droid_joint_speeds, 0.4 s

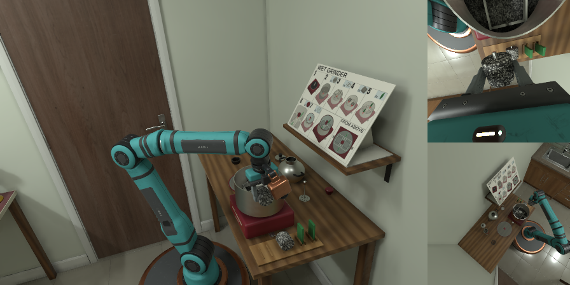R joints 11 -26 114 1 90 55, 386 -62 252, 2 0 -100, 92 40 2, 57. Camera 385 -924 926, -16 88 -45, 99 12 -12

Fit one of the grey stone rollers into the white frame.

[-0.61, 0.02, -0.07, -0.01, 0.09, 0.66, 0.57]
